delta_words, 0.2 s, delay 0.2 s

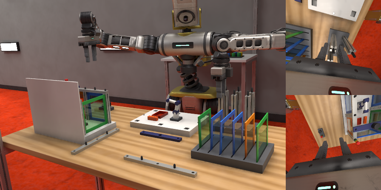R -280 161 1499, 0 100 0, -56 0 -83, 39. L 311 312 1187, 0 100 0, 57 0 82, 34. Base. Camera 477, -2 24 97, 100 7 0

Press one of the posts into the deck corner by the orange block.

R right 0 L down 38 tipaway 0 B500500500
